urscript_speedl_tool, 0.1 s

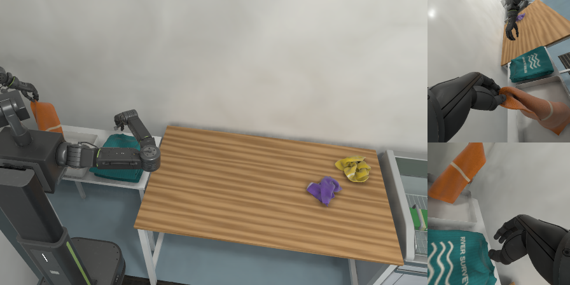R -466 1340 1394, -11 98 13, -62 -17 77, 22, tips 13 22 104, 18 57 105, 3 57 105, -10 57 102, -24 59 92. L -917 1216 1454, 0 100 1, -93 0 -38, 0, tips 20 -45 101, 18 -59 105, 7 -45 106, -10 -47 102, -24 -48 92. Base. Camera 1651, 2 72 69, 100 -3 0

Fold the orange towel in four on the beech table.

speedl(in_tool([0.000, 0.000, 0.000, 0.00, 0.00, 0.00]), a=5) # right
rq_move(184) # right
set_thumb([0.000, 0.000, 0.000]) # right
set_index([0.000, 0.000, 0.000]) # right
set_middle([0.000, 0.000, 0.000]) # right
set_ring([0.000, 0.000, 0.000]) # right
set_little([0.000, 0.000, 0.000]) # right
speedl(in_tool([0.002, 0.003, -0.002, 0.00, 0.00, 0.00]), a=5) # left
rq_move(255) # left
set_thumb([0.000, 0.000, 0.000]) # left
set_index([0.000, 0.000, 0.000]) # left
set_middle([0.000, 0.000, 0.000]) # left
set_ring([0.000, 0.000, 0.000]) # left
set_little([0.000, 0.000, 0.000]) # left
set_base([0.000, 0.000, 0.00])
